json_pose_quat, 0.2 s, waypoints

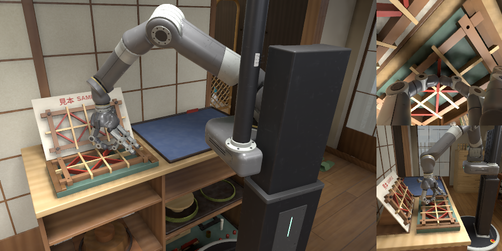R 413 495 861, -3 -1 -100, -55 -84 3, 0, tips 0 -13 159, 30 122 159, 0 9 161, -30 126 156. Base. Camera -650 575 1432, 84 -36 -41, -38 -93 3
{"arm": {"position": [0.413, 0.495, 0.861], "rotation": [0.010, 0.958, -0.285, -0.014], "gripper": 0.000, "thumb": [0.000, -0.013, 0.159], "index": [0.030, 0.122, 0.159], "middle": [0.000, 0.009, 0.161], "ring": [-0.030, 0.126, 0.156]}, "base": [0.000, 0.000, 0.000]}

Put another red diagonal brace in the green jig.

{"arm": {"position": [0.412, 0.495, 0.856], "rotation": [0.008, 0.958, -0.285, -0.006], "thumb": [0.000, 0.002, 0.149], "index": [0.030, 0.123, 0.159], "middle": [0.000, -0.013, 0.145]}}
